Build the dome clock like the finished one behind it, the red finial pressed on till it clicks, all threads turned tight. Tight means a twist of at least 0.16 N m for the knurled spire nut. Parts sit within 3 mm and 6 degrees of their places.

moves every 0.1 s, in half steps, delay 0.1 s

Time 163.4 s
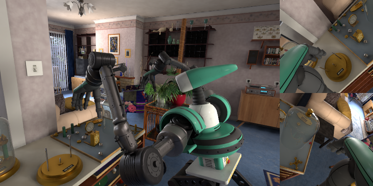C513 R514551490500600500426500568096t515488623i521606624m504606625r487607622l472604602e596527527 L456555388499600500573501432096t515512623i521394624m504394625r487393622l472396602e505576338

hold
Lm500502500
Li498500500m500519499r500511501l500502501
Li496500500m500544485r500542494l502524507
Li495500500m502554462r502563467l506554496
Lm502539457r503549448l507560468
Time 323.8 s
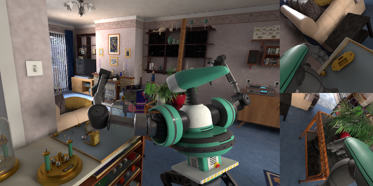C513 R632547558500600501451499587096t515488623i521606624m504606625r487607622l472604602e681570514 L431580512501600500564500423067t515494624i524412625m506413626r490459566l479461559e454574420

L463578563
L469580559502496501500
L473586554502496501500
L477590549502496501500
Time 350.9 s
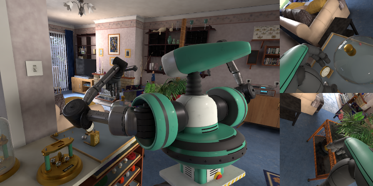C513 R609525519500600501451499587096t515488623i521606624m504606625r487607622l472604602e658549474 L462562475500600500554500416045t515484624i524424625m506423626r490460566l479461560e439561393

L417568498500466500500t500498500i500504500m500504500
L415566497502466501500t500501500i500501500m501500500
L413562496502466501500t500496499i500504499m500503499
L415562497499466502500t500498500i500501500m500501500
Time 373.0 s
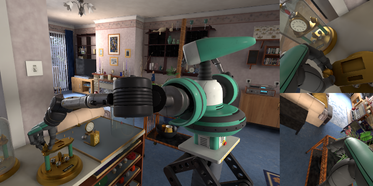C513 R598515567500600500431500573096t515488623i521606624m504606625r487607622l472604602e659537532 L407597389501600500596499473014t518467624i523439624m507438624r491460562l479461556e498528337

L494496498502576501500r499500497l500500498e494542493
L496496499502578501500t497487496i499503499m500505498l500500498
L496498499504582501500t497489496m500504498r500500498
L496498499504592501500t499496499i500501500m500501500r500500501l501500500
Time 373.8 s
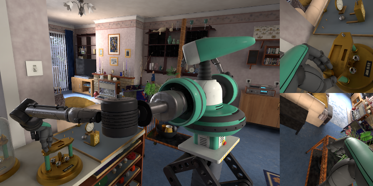C513 R597515567500600500431500573096t515488623i521606624m504606625r487607622l472604602e659537532 L407597389500600500536500407018t521471624i524439625m506438625r490460560l479461554e490541340

L500494500500412500500i500498500m500498500
L497494501502418501500
L497498501502422501500
L497500501500422500500
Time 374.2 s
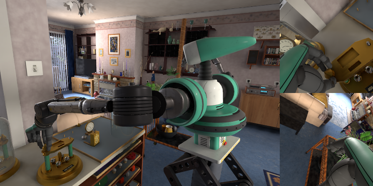C513 R598515567500600500431500573096t515488623i521606624m504606625r487607622l472604602e659537532 L407596389500600500584500446022t519472624i524436625m506435625r490460561l479461555e498532335

L497500501500422500500
L501500498500416500500e482504512
L501500498502408501500t496499500i500499501m501500501r500500505l500500504
L498500499501400503500i500502501m501504501l500500505
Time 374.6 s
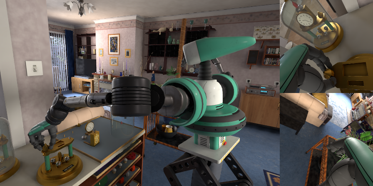C513 R598515567500600500431500573096t515488623i521606624m504606625r487607622l472604602e659537532 L407596389501600501600499504021t519472624i524436625m506435625r490460561l479461555e497527337

L501502498498396499500i500503500
L501502498498454499500t500496499i500500499m500500499
L501502498498542499500t501490498i499503499m499503498r500499499l500500499
L501498496500590500500t501485496i499505499m499506497r500500497l501500497
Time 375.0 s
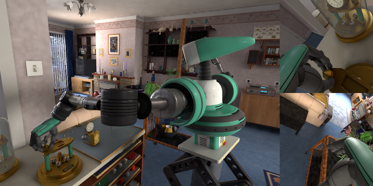C513 R597515567500600500431500573096t515488623i521606624m504606625r487607622l472604602e659537532 L407597389500600501589500546018t515471624i524438625m507437625r490460566l479461559e489535342

L502496494500596500500t501484496i499506499e542468474
L500496496500592500500t499485495m500506497r500500497l501499497
L495496496501584498500t498487496i499506498m500507497r500500497
L494496498502576501500r500500497l500500498
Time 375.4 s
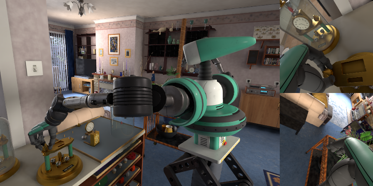C513 R598515567500600500431500573096t515488623i521606624m504606625r487607622l472604602e659537532 L407597389501600500598499478014t518467624i523439625m506438625r490460562l479460556e498527337

L494496498502574501500i499505498r500500497l500500498
L496496499502578501500l500500498e488548497
L496498499502580501500r500499498l500499498
L496498499502588501500t498493498i500502499m500503499r500500499l500500499
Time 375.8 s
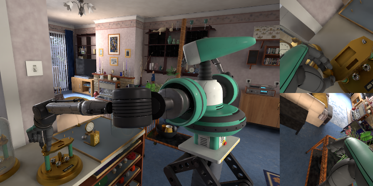C513 R598515567500600500431500573096t515488623i521606624m504606625r487607622l472604602e659537532 L407597389501600500571499429014t518468624i523440624m506438624r491460559l479460553e498533335

L496498499502598501500t500501500i500501500m500501500r500500501l500500501
L497498501504584501500i500499500m500499500
L497498501504546500500t499502500i500499500m500498500
Lt498501500i500498500m500497500
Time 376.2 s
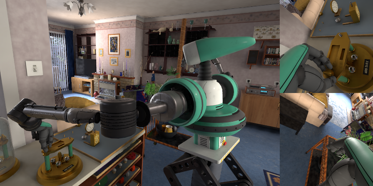C513 R598515567500600500431500573096t515488623i521606624m504606625r487607622l472604602e659537532 L407597389500600500518501402017t520470625i524438625m506438625r491460559l479460554e489542342

L499498502t498502500i500498500
Li499498500
Li500499500
L499500502500496500500
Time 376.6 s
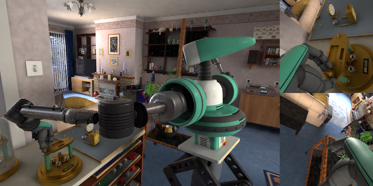C513 R598515567500600500431500573096t515488623i521606624m504606625r487607622l472604602e659537532 L407597389500600501516501401022t518473625i523436625m506435625r491460559l479460554e487543343

L500498500500458500500
L500498500498416499500
L503496499498406499500t501498499
L500494500499414502500t500499500i500499500m500499500r500500502l500500502
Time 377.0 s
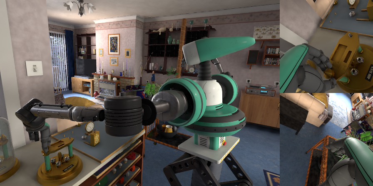C513 R597515567500600500431500573096t515488623i521606624m504606625r487607622l472604602e659537532 L407597389501600500553500415023t517473625i524436625m506435625r491460559l479460554e493539338

L497496501501420503500t498500500
L497498501502422501500t498501500i500498500m500499500l500500503
L500500500500424500500r500500502
L500500500500424500500t499500500
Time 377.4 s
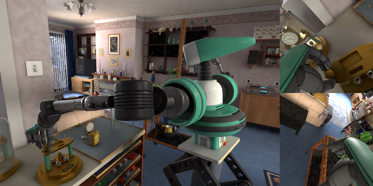C513 R598515567500600500431500573096t515488623i521606624m504606625r487607622l472604602e659537532 L407596389500600501592500460024t516473624i524434625m506434625r491460561l478460557e499529336

L500500500500418500500r500500502l500500501e483504511
L500500500502410501500t499499500r499500503l501501502
L498500499499400502500t500495500i500503501m500504501
L501504498498394499500t500495500
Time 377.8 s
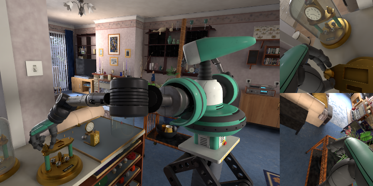C513 R598515567500600500431500573096t515488623i521606624m504606625r487607622l472604602e659537532 L407596389500600501598500522024t515472624i524434625m506434625r490460565l479460559e496528338

L500502500500454500500t500498500i500504500m500505500r500500501
L500502500500544500500t500498499i500501499m500501499
L501498496498590499500t501492498i499503499m500503498r500499499l500500499
L502496494500596500500t501485495i499505498m500505497r500500497l500500497e542466476
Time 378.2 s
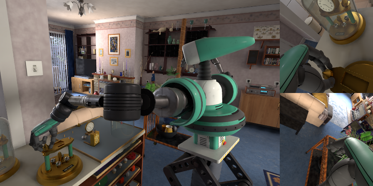C513 R597515567500600500431500573096t515488623i521606624m504606625r487607622l472604602e659537532 L407597390500600501596500529018t516470624i524437625m506438625r490460566l479461559e492531340

L499496497501592498500t499484495i499505498m500506497
L496496499502584501500i499506498m500507497r500500497l501500497
L494494498502578501500r500500497
L494494498502576501500t498486496i500505499l501499498
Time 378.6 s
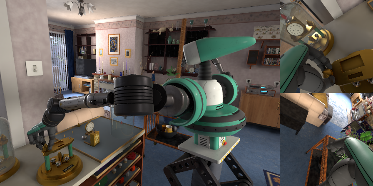C513 R598515567500600500431500573096t515488623i521606624m504606625r487607622l472604602e659537532 L407597389501600500594499465015t517468624i523439624m506438625r490460562l479460556e498527337

L496496499502576501500t497486496m500506498r500500497l500500498e489550496
L496496500502578501500
L497498501502588501500t498493498i499502499m500503499r500500499
L497500501504598501500t500500499i499500500m500500499r500500502l500500501
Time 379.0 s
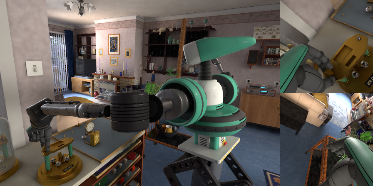C513 R598515567500600500431500573096t515488623i521606624m504606625r487607622l472604602e659537532 L407597389501600499559499420015t517468624i524440624m507438625r490460559l479460554e496535336

L497498501504564501500t500501500i500499500m500499500r500500502
L497498503502482501500t500501500i500498500m500498500
L497496501500422500500t499501500i500497500m500497500
L500494500500410500500i500498500
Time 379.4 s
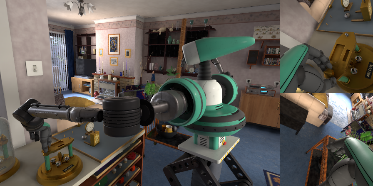C513 R597515567500600500431500572096t515488623i521606624m504606625r487607622l472604602e659537532 L407597389500600500546500411020t519472625i523437625m507436625r490460561l478460555e492540339

L499494502502416501500
L499498502502422501500t499501500r500500501l501500501
L497500501500424500500i500499500r500500502l501500502
L498500499501426498500t499500500
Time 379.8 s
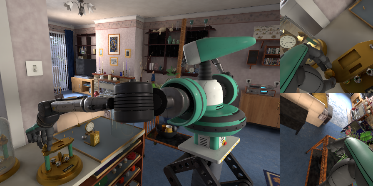C513 R598515567500600500431500573096t515488623i521606624m504606625r487607622l472604602e659537532 L407596389500600500588500453022t517473624i523436625m507435624r490460561l479460555e499530335

L500500500500420500500m500499500
L501500498502412501500t499500500r500500501l500500501
L501500498501406503500t498496500i500501501m500503501r500499503l500501503e465532518
L499502497500398500500t498495500i500502501
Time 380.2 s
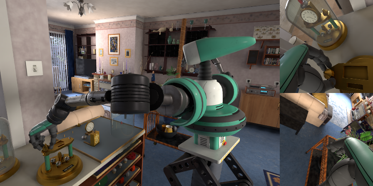C513 R598515567500600500431500573096t515488623i521606624m504606625r487607622l472604602e659537532 L407596389500600501599500513023t516473624i523435625m507434625r490460563l479460557e496526338

L500502500500418500500t499495500i500503500m500504500
L500502500498498499500t501497499i500500499m500500499
L498500499498572499500t501492498i500502499m499502499r500500499l500499499
L501498496500596500500t501487496i499504499m499505498r500500497l500500497
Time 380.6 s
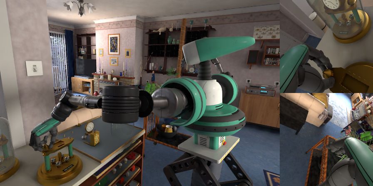C513 R597515567500600500431500573096t515488623i521606624m504606625r487607622l472604602e659537532 L407597390500600501592500538019t516470625i523437625m507437625r490459566l479461559e490533341

L500496496501596498500t500484495i499506499m500506498l501500497
L497496497500588500500m500508497r500500497l501499497
L494496498502580501500t498486496i499506499r500500497l501499498
L494496498502576501500i500504499l500500498
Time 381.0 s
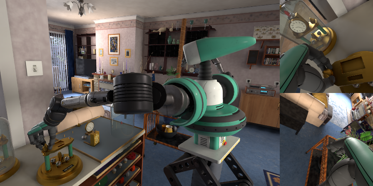C513 R598515567500600500431500573096t515488623i521606624m504606625r487607622l472604602e659537532 L407597389501600500596499472015t518468624i523440625m506437625r491460562l479460556e498526337

L496496499502576501500r499500497l500500498e495546492
L496498499502580501500
L496498500502586501500t498489497i499502499m500505498r500500499
L496498500504596501500t499497499i500501500m500501500r501500501
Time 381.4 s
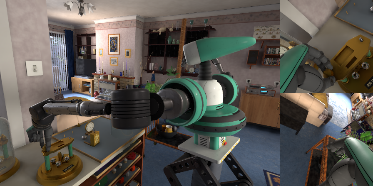C513 R598515567500600500431500573096t515488623i521606624m504606625r487607622l472604602e659537532 L407597389501600500565499424014t518468625i524440625m506438625r490460559l479460553e497534336

L497500501504588501500t500501500i500499500m500499500l500500501
L497498501502516501500t499501500i500499500m500499500r500500501
L497498501500438500500t499501500i500498500m500498500
L500496500500410500500t499501500i500497500m500497500
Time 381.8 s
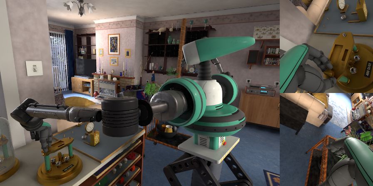C513 R597515567500600500431500573096t515488623i521606624m504606625r487607622l472604602e659537532 L407597389500600500539500408019t518472625i524438625m506437625r491460560l479460554e490540340

L500494500502414501500t499502500
L497496501502420501500i500498500
L497498501502424501500t499501499i500498500m500499500r500500502l501501502
L497500501500426500500t498500499r499499503l501501503
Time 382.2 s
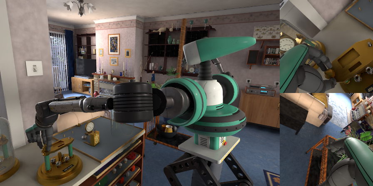C513 R598515567500600500431500573096t515488623i521606624m504606625r487607622l472604602e659537532 L407596389500600500586500449024t517473625i524436625m506434625r491460560l479460554e498530336

L500500500500424500500i500498500r499500504l500501503
L501500498500416500500t499500500r500500502e483504511
L501500498502408501500t499499500i500500501m500501500r500500503l500500502
L500500500501400503500t499496500i500503500m500504500r500500502
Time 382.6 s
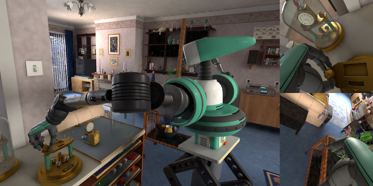C513 R598515567500600500431500573096t515488623i521606624m504606625r487607622l472604602e659537532 L407596389501600501600499505025t516473624i524434625m506434625r490460564l479461558e497526338

L501504498500398500500i500504500
L500502500498462499500t500496500i500505500m500504500
L500502500498548499500t500499500i500499500m501500500
L501498496500592500500t501494498i499501499m500502499r500500499l500500499
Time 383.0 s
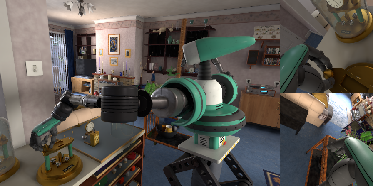C513 R597516567500600500431500573096t515488623i521606624m504606625r487607622l472604602e659537532 L407597389500600501589500545018t515471624i524438625m506437625r490460566l479461559e490533342

L501496496501598498500t501488497i499503499m500504498r500500497l501500497
L498496499501592498500t501486495i499506498m499507497e529488481
L496496500502582501500t500488496r500500497l501499497
L496496500502576501500t500488496i499506498m500508497r500500497
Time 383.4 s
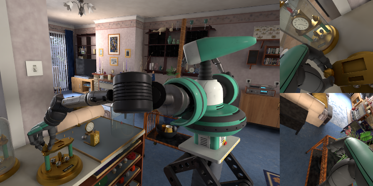C513 R598515566500600500431500573096t515488623i521606624m504606625r487607622l472604602e659536532 L407597389501600500597499477015t516468624i523438625m506438625r490460563l479461556e498525338

L497496501502574501500l500500498e497542490
L497496501502578501500t499486496m500506498r500500497l500500498
L499498504502582501500t498488497i500504499
L499498504502590501500t499494499i500502500m500502499r500500499
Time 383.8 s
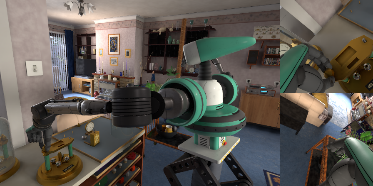C513 R598515567500600500431500573096t515488623i521606624m504606625r487607622l472604602e659537532 L407597389500600500569500428015t517469624i523439624m506439625r490460560l479460554e497533336

L499500502503600499500t500500499i500499500m500499500r500500502l500500501
L501500503503578499500t500501500m500499500
L501500503503538499500t500502500i500498500m500498500
Li500498500
